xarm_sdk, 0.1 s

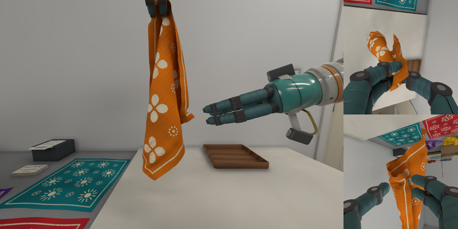R 456 -91 1052, 41 86 -31, -90 44 1, 33, tips 0 -26 146, 12 25 147, -12 24 147. L 482 29 1266, 35 -5 -94, 94 0 35, 0, tips 0 4 143, 12 -6 145, -12 -6 145. Base. Head 0 8. Camera 200 0 1084, 99 0 -14, 0 -100 0
right.set_servo_cartesian([455.8, -90.9, 1052.3, 178.6, 71.8, -117.3])
right.set_gripper_position(222)
right.move_thumb(0.0, -25.6, 145.6)
right.move_index(11.5, 24.6, 146.9)
right.move_middle(-11.5, 24.3, 147.0)
left.set_servo_cartesian([481.9, 28.8, 1266.1, 159.5, 2.7, 88.7])
left.set_gripper_position(0)
left.move_thumb(0.0, 3.9, 142.6)
left.move_index(11.5, -5.9, 144.7)
left.move_middle(-11.5, -5.8, 144.8)
base.move(0.0, 0.0, 0.0)
head.move(0.1, 7.9)

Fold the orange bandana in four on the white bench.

right.set_servo_cartesian([452.6, -93.9, 1052.1, 179.5, 72.0, -114.1])
right.move_thumb(0.0, -25.7, 145.5)
right.move_index(11.5, 24.7, 146.8)
right.move_middle(-11.5, 23.5, 146.9)
left.set_servo_cartesian([480.8, 29.6, 1265.3, 159.8, 0.1, 80.3])
left.move_thumb(0.0, -5.5, 137.7)
left.move_index(11.5, 2.6, 140.9)
left.move_middle(-11.5, 1.8, 141.4)
base.move(0.0, -0.2, 0.0)
